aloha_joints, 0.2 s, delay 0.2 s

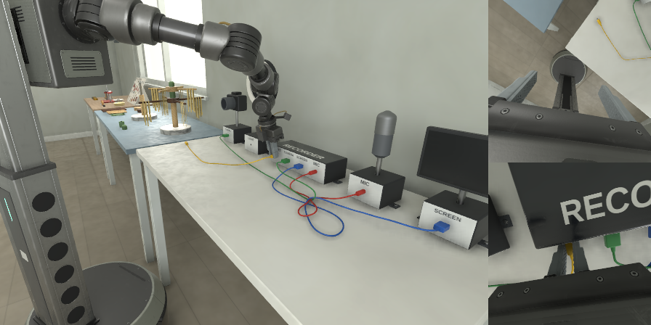R joints 65 62 -91 79 -53 -16 128, 520 -558 44, 22 -11 -97, -42 -91 0, 12. L joints 158 7 -127 119 -33 47 -156, 380 73 482, 0 0 -100, 0 -100 0, 110. Torso joints 824. Base. Camera -429 -1022 392, 79 50 -34, 53 -85 -1
[2.749, 0.118, -2.214, 2.075, -0.579, 0.826, -2.714, 1.00, 1.137, 1.091, -1.596, 1.370, -0.932, -0.272, 2.228, 0.11, 0.824, 0.000, 0.000, 0.000]

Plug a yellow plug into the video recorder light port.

[2.750, 0.118, -2.214, 2.076, -0.579, 0.826, -2.714, 1.00, 1.137, 1.092, -1.595, 1.367, -0.935, -0.263, 2.227, 0.25, 0.824, 0.000, 0.000, -0.001]
